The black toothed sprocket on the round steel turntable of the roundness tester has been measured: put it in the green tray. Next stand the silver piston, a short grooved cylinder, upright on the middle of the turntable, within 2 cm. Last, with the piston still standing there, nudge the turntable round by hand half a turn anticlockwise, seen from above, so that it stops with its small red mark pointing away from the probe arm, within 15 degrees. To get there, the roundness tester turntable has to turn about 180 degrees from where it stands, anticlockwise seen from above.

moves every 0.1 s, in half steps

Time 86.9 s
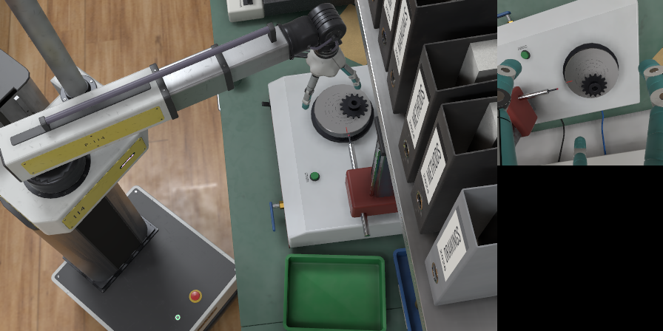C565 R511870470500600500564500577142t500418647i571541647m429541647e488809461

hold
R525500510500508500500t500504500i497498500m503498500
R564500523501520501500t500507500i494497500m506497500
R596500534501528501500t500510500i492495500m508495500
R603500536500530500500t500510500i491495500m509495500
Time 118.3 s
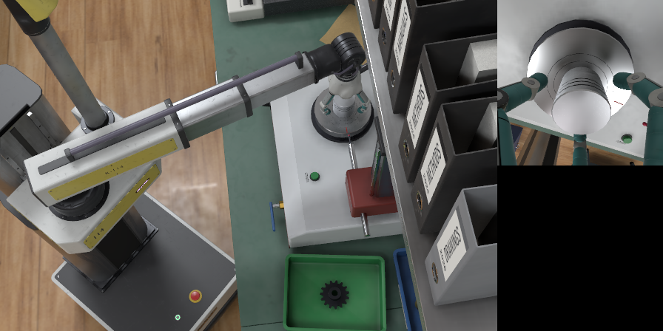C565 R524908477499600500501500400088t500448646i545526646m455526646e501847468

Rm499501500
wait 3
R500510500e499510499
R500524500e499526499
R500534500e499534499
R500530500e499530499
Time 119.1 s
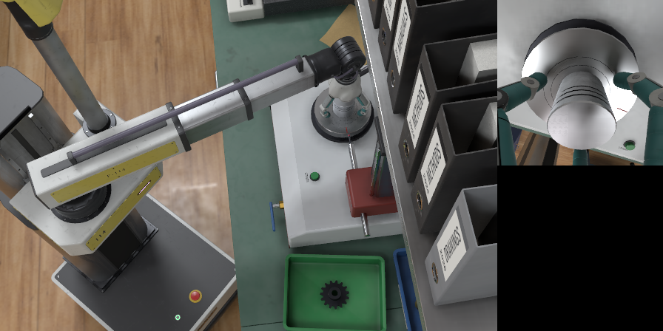C565 R524913477499600500501500400088t500448646i545526646m455526646e501851468

R499516499e499516499
hold
Ri499501501
hold
Ri498501502m498501501
hold
R500502500501490501500
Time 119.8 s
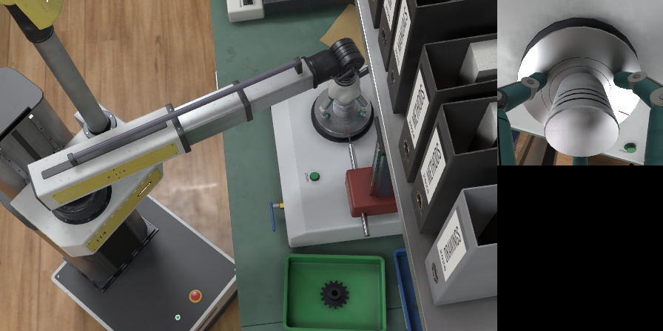C565 R524914477500600499501499400088t500448646i546526646m456525646e501853468

R500502500501478501500t500500501i498501502
R501502501503462503500
R501502501503448503500
R501502501503434503500m498503501
R503502500503426503500i499498501
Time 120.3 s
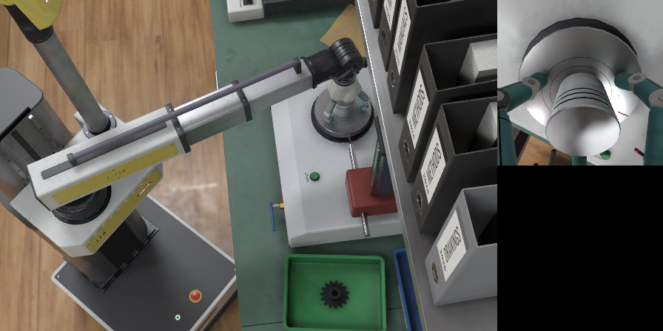C565 R524914477501600499537499407088t500449647i545528647m455525646e501853468

R503502500501422504500t500499500
R503504500500420503500m498503502
R501502501501418501500i498498502
R501502501503420503500i498497502m498504502
R503504500501420504500
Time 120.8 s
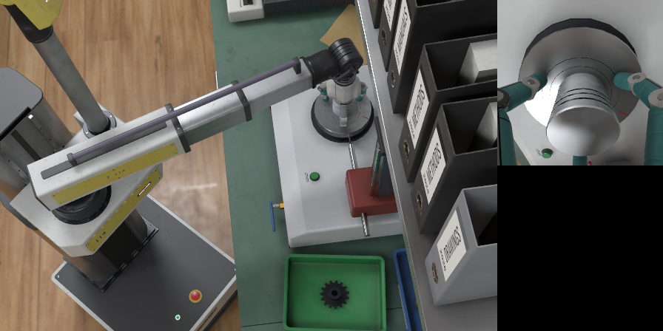C565 R524914477501600499588499453088t500448647i545527647m455526647e500853468

R503504500501420504500m498503501
R503504500501420504500i498498501
R503504500501420504500
R503504500501420504500
R503504500500420506500
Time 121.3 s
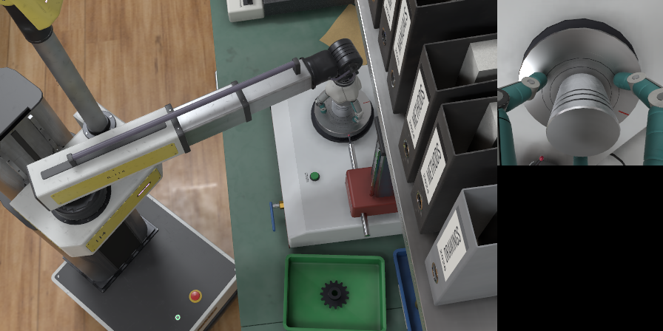C565 R524914477502600500598499521088t500448647i545526647m455527647e500853467

R503504500498420504500m498502501
R501504501500420503500
R503502500500420503500t500500499m498501501
R504502502498420504500m498501501
R504502502498420504500i499497501
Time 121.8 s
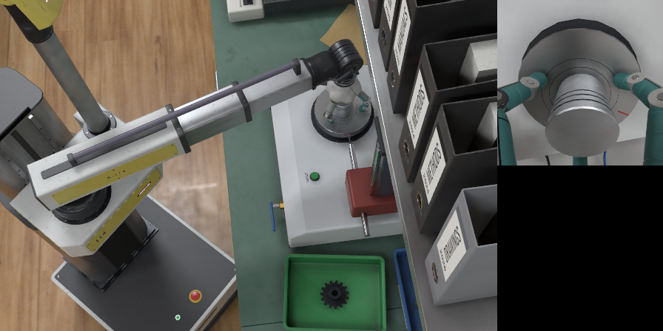C565 R524914477501600501560499580088t500448646i545526647m454526647e501853467

R503502500497420503500
R503504500499428501500t500500501
R503502500497438503500
R503502500497454503500i499500501
R504502502497468503500
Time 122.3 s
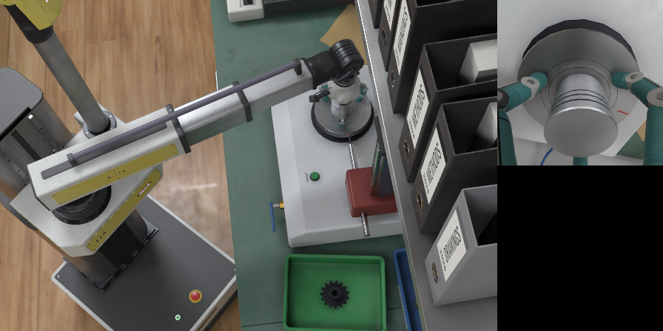C565 R524914477500600501506499600088t500448647i545524647m455527646e501853467

R503504500499484501500i499501501m499500501
hold
Ri500502501
hold
R504502502
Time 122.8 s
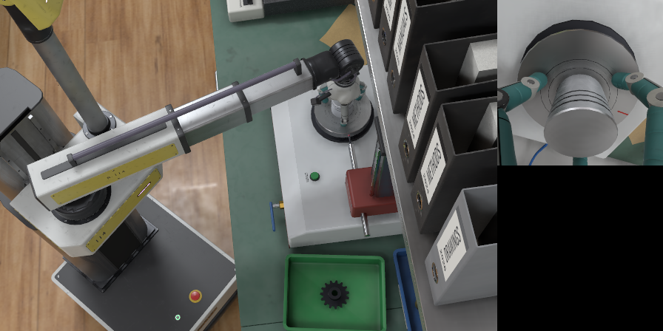C565 R524914477500600501499499600088t500448647i544525647m454527646e501853467

R504494502i501502500m500500501e501490504
R504480502e501476504
R501460501m500500501e503462503
R499444499m501499500e501454501
R500436500m501499499e501452501
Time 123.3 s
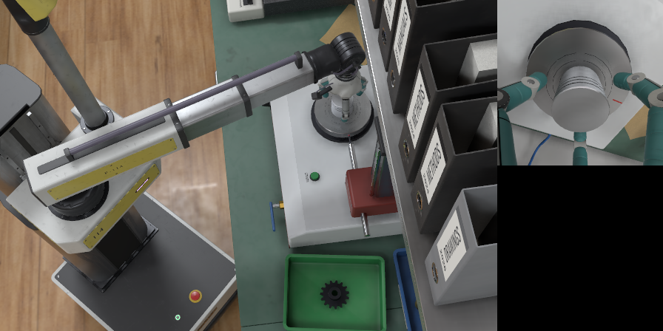C565 R524906477500600500499500600089t500448647i545526647m454526647e501846467

R500440500e501452501
R499438499e500454500
R499440499e500454500
R500440500e501454501
R500446500e501454501
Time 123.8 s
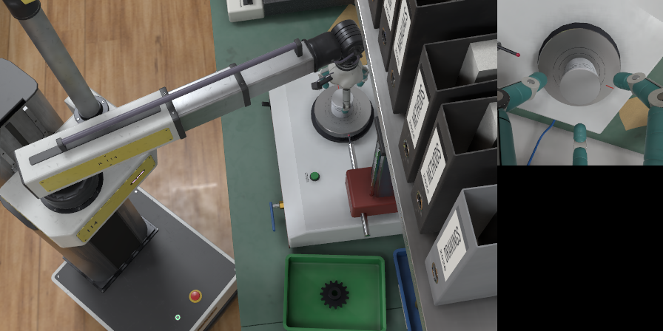C565 R524894477499600500499500600088t500448647i545526647m455526646e501834467

R500460500e501460501
hold
R500496500
hold
hold
hold
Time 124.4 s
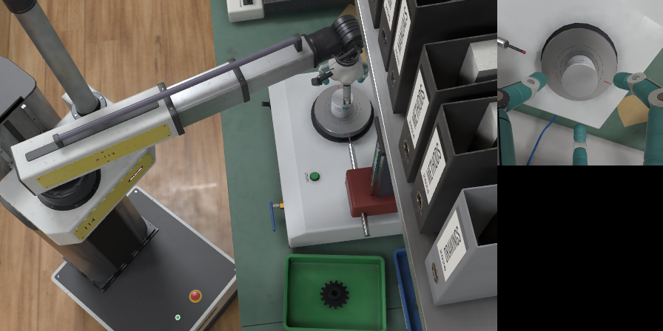C565 R524890477500600500499500600088t500448647i545526647m455526646e501829467

R486498494t500498500i502501500m498501500
R468498486499498499500t500494500i505503500m495503500
R443498473t500491500i508504500m492505500
R425500466t500489500i510505500m490506500
R414500459t500489500i510505500m490506500
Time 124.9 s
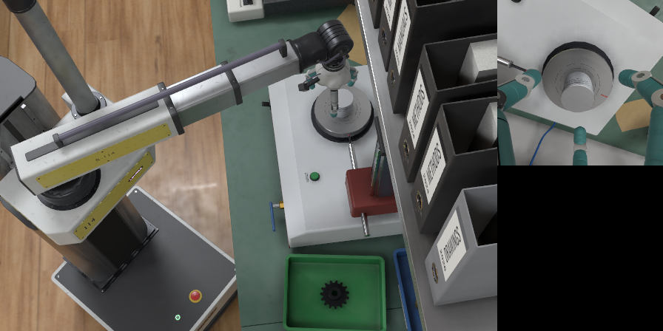C565 R514890472500600500498500600105t500439647i552530647m448530647e490828463

R407500458t500489500i510506500m490506500
R408500459t500489500i510506500m490506500
R417500462t500490500i510506500m490506500
R438500470t500492500i509505500m491505500
R457500480t500493500
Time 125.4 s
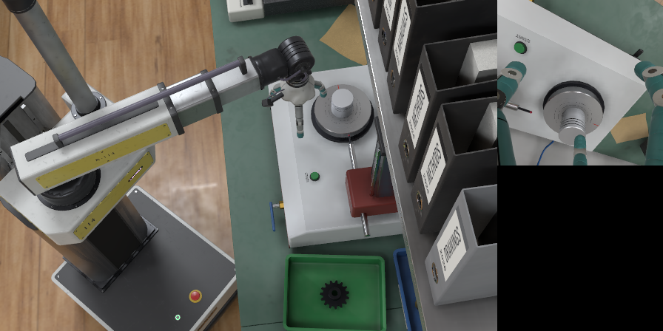C565 R492890463501600500498500600142t500422647i569540647m431540647e469828453

R478500491
hold
hold
hold
hold
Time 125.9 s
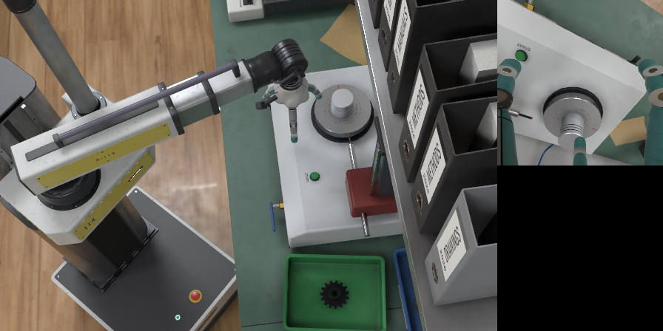C565 R489890462500600500498500600142t500417647i571541647m429541647e466828452

hold
hold
hold
hold
hold
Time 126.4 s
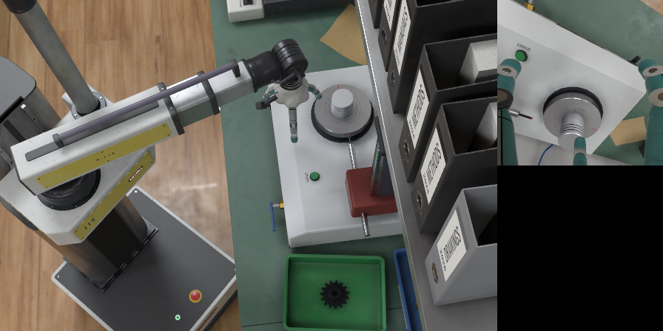C565 R489890462500600500498500600142t500417647i571541647m429541647e466828452

hold
hold
hold
hold
hold
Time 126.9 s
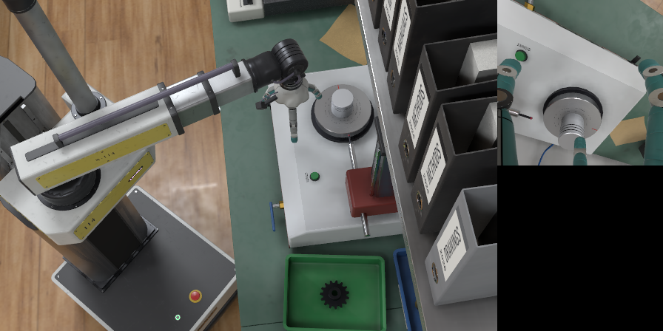C565 R489890462500600500498500600142t500417647i571541647m429541647e466828452

done
